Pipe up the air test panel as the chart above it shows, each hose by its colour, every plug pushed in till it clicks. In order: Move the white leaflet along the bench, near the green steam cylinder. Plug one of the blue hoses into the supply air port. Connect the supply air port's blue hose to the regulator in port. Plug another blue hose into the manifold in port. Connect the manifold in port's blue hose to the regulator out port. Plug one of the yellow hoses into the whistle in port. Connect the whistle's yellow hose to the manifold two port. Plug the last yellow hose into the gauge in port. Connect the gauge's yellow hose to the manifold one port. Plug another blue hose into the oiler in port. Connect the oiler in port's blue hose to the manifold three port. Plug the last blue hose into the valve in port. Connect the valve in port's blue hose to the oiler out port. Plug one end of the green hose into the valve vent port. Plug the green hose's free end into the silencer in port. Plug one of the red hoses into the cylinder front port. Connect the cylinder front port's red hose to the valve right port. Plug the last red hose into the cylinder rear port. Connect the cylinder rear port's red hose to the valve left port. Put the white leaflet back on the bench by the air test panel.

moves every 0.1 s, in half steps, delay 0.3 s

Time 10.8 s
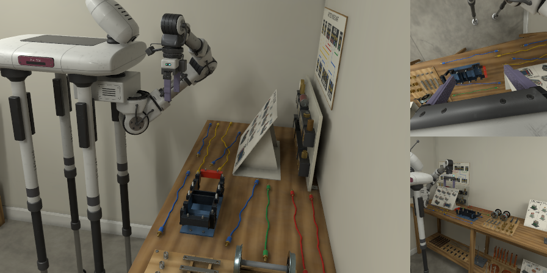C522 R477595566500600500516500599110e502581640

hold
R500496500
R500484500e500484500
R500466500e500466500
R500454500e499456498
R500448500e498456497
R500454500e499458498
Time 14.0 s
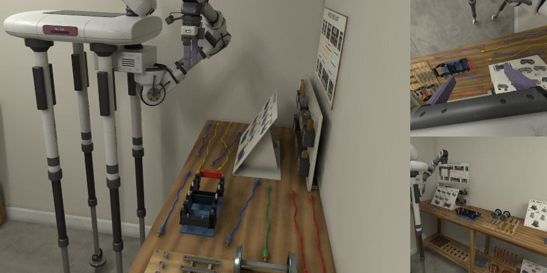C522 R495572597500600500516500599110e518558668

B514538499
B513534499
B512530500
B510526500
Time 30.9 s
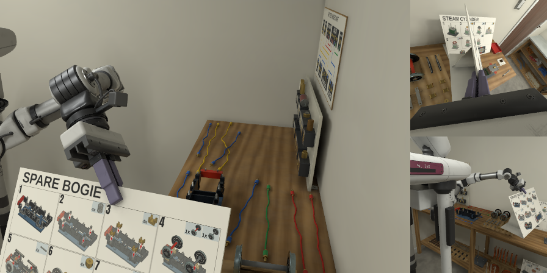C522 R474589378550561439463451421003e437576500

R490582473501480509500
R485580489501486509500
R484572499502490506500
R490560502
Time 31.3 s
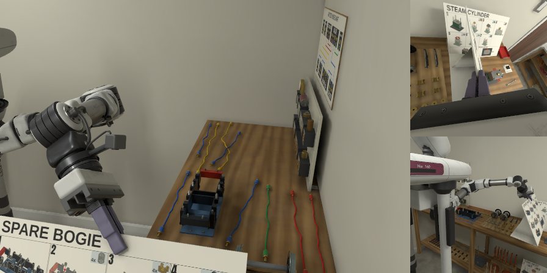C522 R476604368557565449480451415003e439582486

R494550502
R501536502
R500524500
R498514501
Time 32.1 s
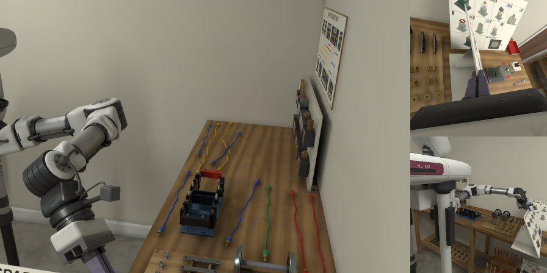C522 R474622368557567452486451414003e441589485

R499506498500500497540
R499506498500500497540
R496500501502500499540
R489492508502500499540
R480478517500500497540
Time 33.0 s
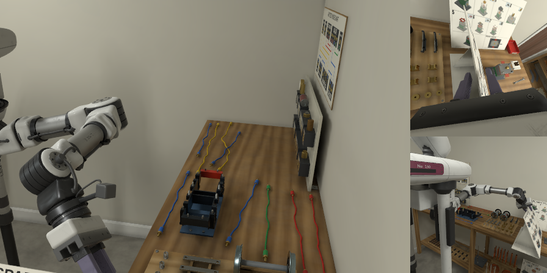C522 R470619370557566452485451414043e441586488

R490440510e499496498
R495444503e501504494
R498462501
R500480500
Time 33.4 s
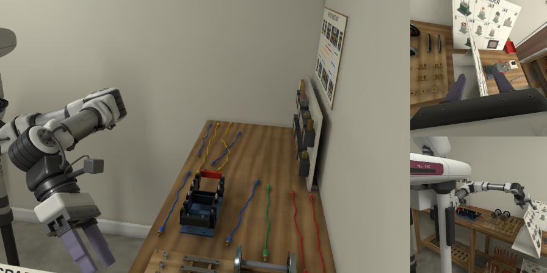C522 R466607374558566452484451414060e440583490

R500492500
hold
hold
R500500500
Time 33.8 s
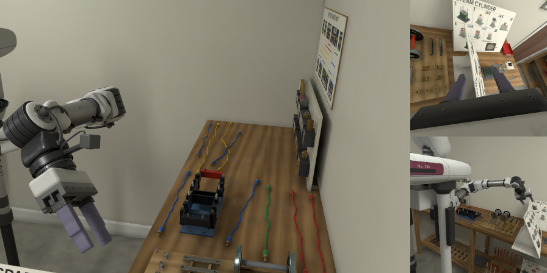C522 R465602374557566452485451414060e439582490

B501501500
B502504500
B503507500
B504511500
B505514500
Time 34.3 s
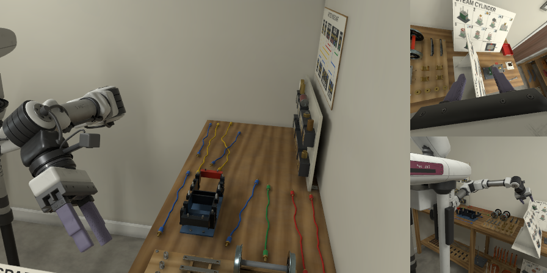C522 R466602375558566452485452414060e440582490

B507516500
B508519500
B509522500
B510524499
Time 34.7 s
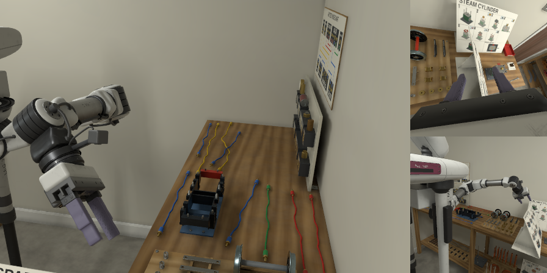C522 R469602380558566452485451414060e443582495

B511526499
B512529500
B513532500
B514534500
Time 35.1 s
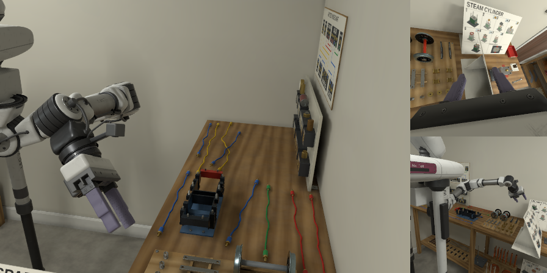C522 R474602389558566452484451414060e449582504

B515536500
B516537500
B516539499
B517540499
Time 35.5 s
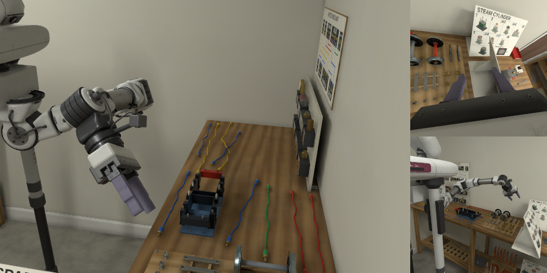C522 R484602404558566452484451414060e457582518

B517542500
B518543500
B518544500
B519545499
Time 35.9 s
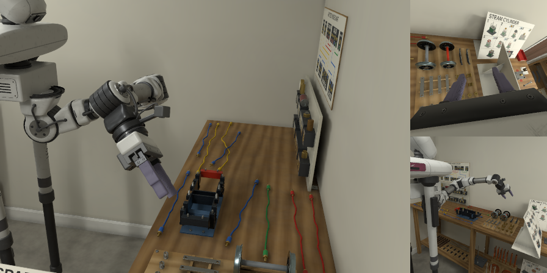C522 R492602418557566452484451414060e467582534

B519545499
B519546500
B519546500
B519546500
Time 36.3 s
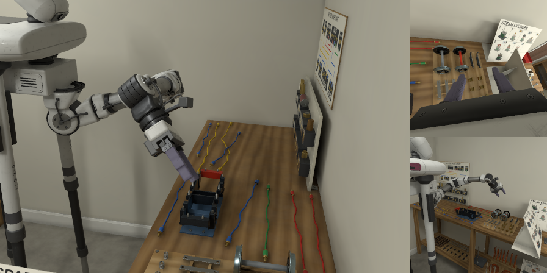C522 R503602436557566452484451414060e478582551

B519545500
B519545500
B518544499
B518544499
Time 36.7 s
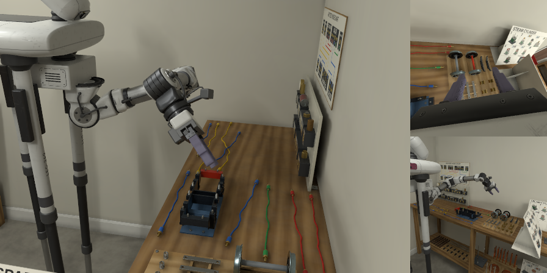C522 R516602457557566452484451414060e489582570

B518543500
B517541500
B516540500
B516538499
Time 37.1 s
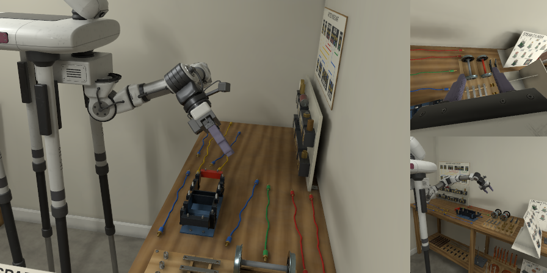C522 R525602472557566452484451414060e500582587

B515537499
B514535500
B514533500
B513530500
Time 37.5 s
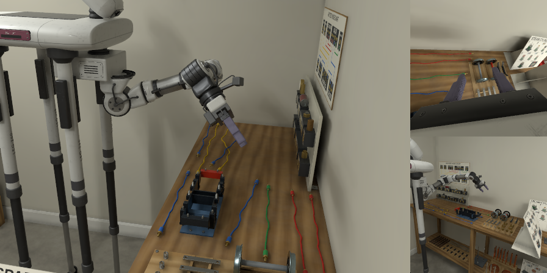C522 R534602487557566452484451414060e509582602

B512528500
B510525500
B509523499
B509520499
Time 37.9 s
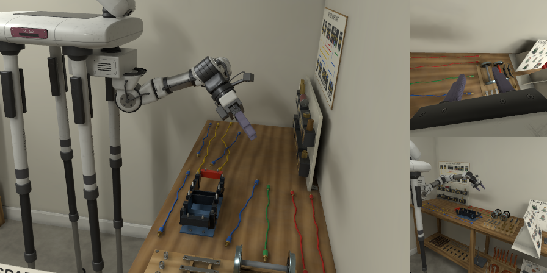C522 R542602499557566452484451414060e517582615

B508518500
B506515500
B505512500
B504508500
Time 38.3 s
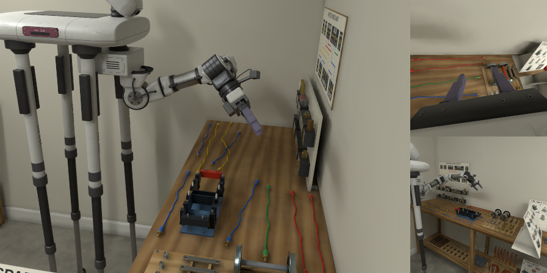C522 R547602507557566452484451414060e522582623

B502505500
B501503500
hold
hold
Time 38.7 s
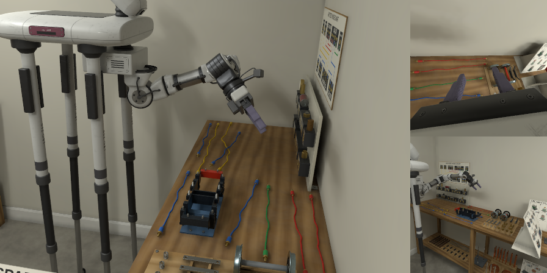C522 R549602511557566452484451414060e524582626

hold
hold
hold
R504512517504490499465
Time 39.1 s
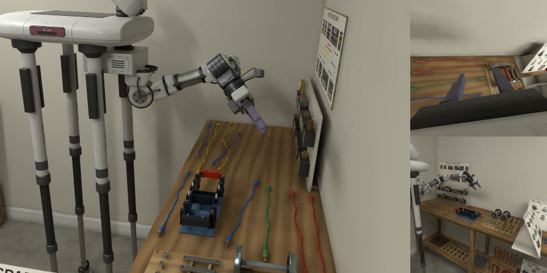C522 R549602511557566452484451414060e524582627

R508528536507478500500
R512544555512466499500e503508500
R514558568514458500500e507522493
R513566574518452502500e505516487
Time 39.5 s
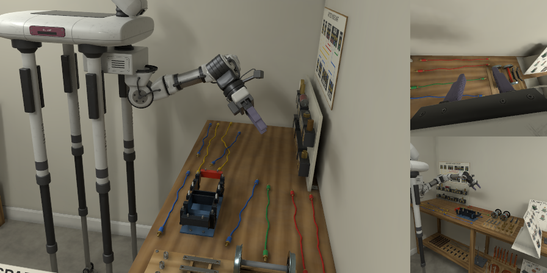C522 R550605515561567458490454412059e524581627

R513566574520450503500
R510568574518452505500e497496482
R509570572516452506500e498500484
R508570570515450507500e502512482
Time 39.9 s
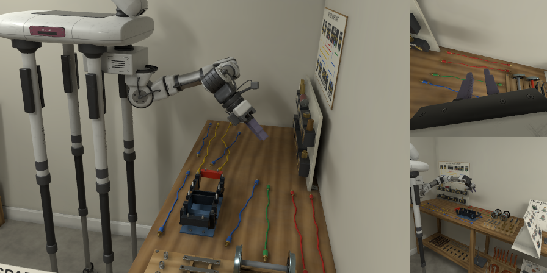C522 R553620532569572493525467409025e525584625

R506572567516450508500e504522478
R504574565515452511500e502514482
R503574564514452512500e498502484
R502572562512452514500e496496481
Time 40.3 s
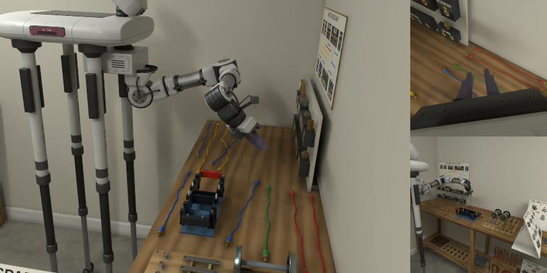C522 R555633545564574522554477419025e525586622

R500572559512452514500e497502482
R500574556509452513500e499508481
R500574552508454514500e500510486
R499570540504466512500e502514486
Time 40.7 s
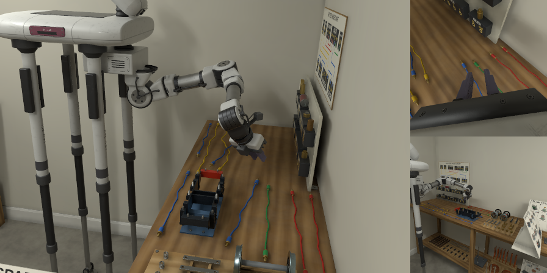C522 R555649559544576548581490442025e525587618

R498564526503478508500e505524489
R498550511
R500534503
R500518500
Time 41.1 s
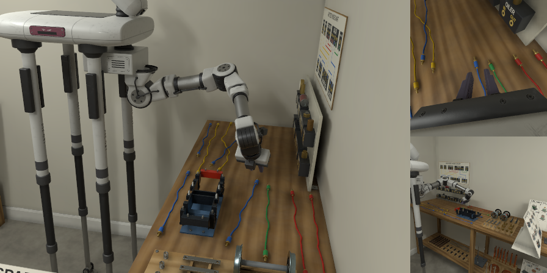C522 R555664567523576560594500465025e525590615

hold
hold
R502500499
hold
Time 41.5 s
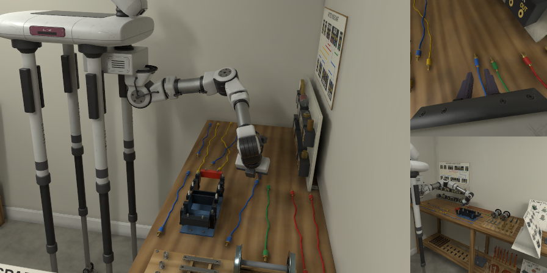C522 R555669568522576561594500466025e526593614

hold
R504514519500498500500
R509528540498496501500
R514538554498496501500
R513542557500496500500
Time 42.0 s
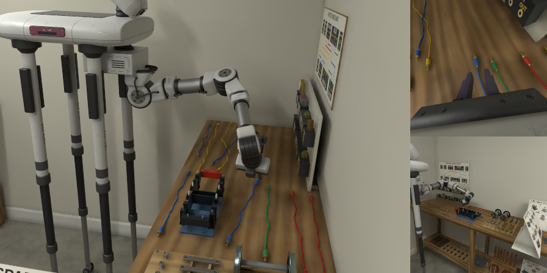C522 R555670569522576561594500466025e526593615

R510540542
R505534521
R503526508
R501516502
